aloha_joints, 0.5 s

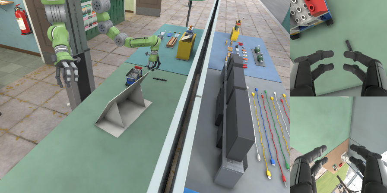R joints 33 -1 60 81 144 112 112, 564 -503 391, 63 -39 -67, 76 13 64, 59, tips 19 -38 147, 18 38 147, -18 37 146, -18 -38 146. L joints 11 8 41 57 48 -130 -61, 557 291 117, 3 0 -100, 13 99 1, 21, tips 18 19 130, 18 -19 130, -18 -19 131, -18 19 130. Torso joints 808. Base. Camera 1266 -894 880, -44 66 -61, 82 58 5
[0.197, 0.137, 0.713, 0.988, 0.829, -2.277, -1.070, 0.17, 0.018, 0.019, 0.130, 0.018, -0.019, 0.130, -0.018, -0.019, 0.131, -0.018, 0.019, 0.130, 0.569, -0.022, 1.048, 1.416, 2.513, 1.956, 1.961, 0.47, 0.019, -0.038, 0.147, 0.018, 0.038, 0.147, -0.018, 0.037, 0.146, -0.018, -0.038, 0.146, 0.808, 0.000, 0.000, 0.000]

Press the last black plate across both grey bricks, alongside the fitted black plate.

[0.292, 0.500, 0.431, 0.679, 0.643, -1.963, -0.912, 0.17, 0.018, 0.018, 0.130, 0.018, -0.019, 0.130, -0.018, -0.019, 0.130, -0.018, 0.019, 0.130, 0.572, -0.025, 1.050, 1.420, 2.513, 1.959, 1.959, 0.48, 0.019, -0.038, 0.147, 0.018, 0.038, 0.147, -0.018, 0.038, 0.146, -0.018, -0.037, 0.147, 0.808, 0.000, 0.000, 0.000]
